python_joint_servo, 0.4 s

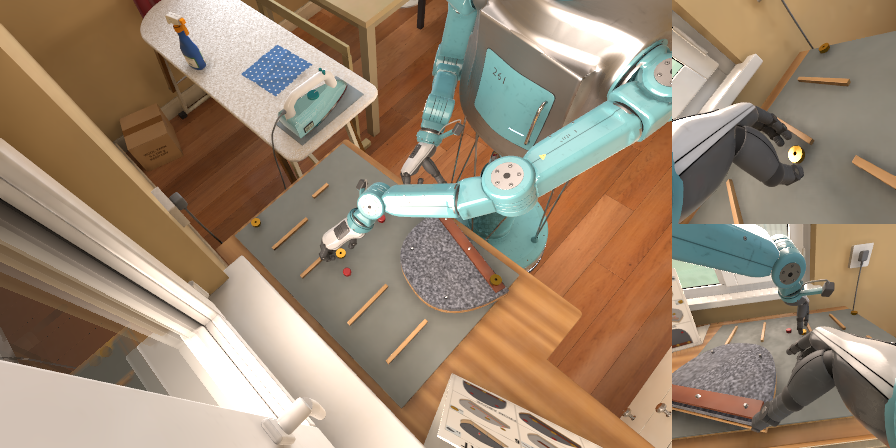R joints 0 12 -38 127 -4 -58 72, 385 15 102, 15 71 -68, 98 -22 -2, 72, tips 15 -12 123, 15 105 124, 6 44 75. L joints 78 -3 -101 44 50 -45 59, 635 -20 42, 0 0 -100, -98 18 0, 42, tips 15 -18 124, 24 -76 125, 6 -75 125. Torso joints 302. Base. Camera 795 418 1043, -17 -45 -88, -83 55 -12
right.servo_j([0.002, 0.208, -0.664, 2.214, -0.072, -1.016, 1.251])
right.gripper.move(0.072)
right.move_thumb(0.015, -0.012, 0.123)
right.move_index(0.015, 0.105, 0.124)
right.move_middle(0.006, 0.044, 0.075)
left.servo_j([1.366, -0.057, -1.758, 0.770, 0.869, -0.788, 1.026])
left.gripper.move(0.042)
left.move_thumb(0.015, -0.018, 0.124)
left.move_index(0.024, -0.076, 0.125)
left.move_middle(0.006, -0.075, 0.125)
torso.move(0.302)
base.move(0.000, 0.000, 0.000)

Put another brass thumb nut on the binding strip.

right.servo_j([0.002, 0.209, -0.663, 2.212, -0.071, -1.014, 1.251])
right.move_index(0.016, 0.106, 0.124)
right.move_middle(0.006, 0.043, 0.075)
left.servo_j([1.304, -0.110, -1.683, 0.653, 0.820, -0.760, 0.958])
left.move_middle(0.006, -0.076, 0.125)
